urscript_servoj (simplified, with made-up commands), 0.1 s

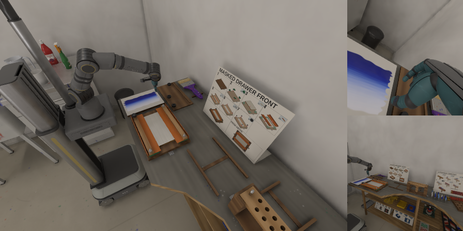R joints 55 33 46 96 16 57 -93, 484 -38 96, -1 0 -100, 35 94 -1, 24, tips 12 14 105, 13 64 105, 5 36 62. Torso joints 513. Base. Camera 228 -887 703, 28 65 -71, 89 -45 -5
servoj([0.9679, 0.5710, 0.8051, 1.6778, 0.2818, 0.9994, -1.6163])
rq_move(180)
set_thumb([0.012, 0.014, 0.105])
set_index([0.013, 0.064, 0.105])
set_middle([0.005, 0.036, 0.062])
set_torso([0.513])
set_base([0.000, 0.000, 0.0000])

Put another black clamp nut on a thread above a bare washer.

servoj([0.6749, 0.7263, 0.7166, 1.4097, 0.1978, 0.9392, -1.3695])
rq_move(179)
set_index([0.013, 0.065, 0.105])
